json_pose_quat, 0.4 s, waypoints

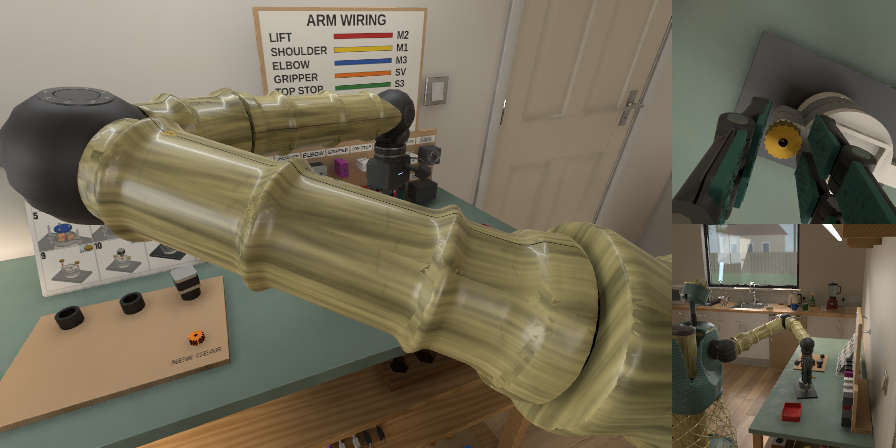R 112 -755 929, 0 0 -100, 86 51 0, 31. Camera 365 -162 1263, -20 -86 -47, -97 24 -3
{"arm": {"position": [0.112, -0.755, 0.929], "rotation": [0.001, -0.494, -0.870, 0.001], "gripper": 0.031}}

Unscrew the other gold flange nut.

{"arm": {"rotation": [0.002, -0.660, -0.751, -0.001], "gripper": 0.014}}
